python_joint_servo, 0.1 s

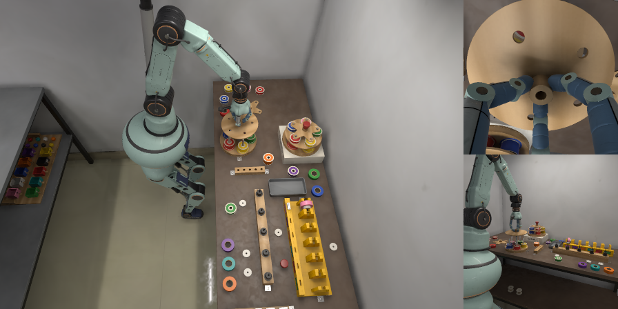R joints 6 3 130 1 39 -81, 330 -34 162, 1 0 -100, 27 96 0, 19, tips 0 -18 146, 16 9 146, -15 8 146. Torso joints 270. Base. Camera 242 -947 1290, 3 54 -84, 100 -5 0
arm.servo_j([0.098, 0.048, 2.261, 0.019, 0.684, -1.413])
arm.gripper.move(0.019)
arm.move_thumb(0.000, -0.018, 0.146)
arm.move_index(0.016, 0.009, 0.146)
arm.move_middle(-0.015, 0.008, 0.146)
torso.move(0.270)
base.move(0.000, 0.000, 0.000)

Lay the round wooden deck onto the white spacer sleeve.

arm.servo_j([0.108, 0.054, 2.277, 0.014, 0.668, -1.420])
arm.gripper.move(0.005)
arm.move_thumb(0.000, -0.005, 0.140)
arm.move_index(-0.002, -0.001, 0.136)
arm.move_middle(0.002, -0.001, 0.136)
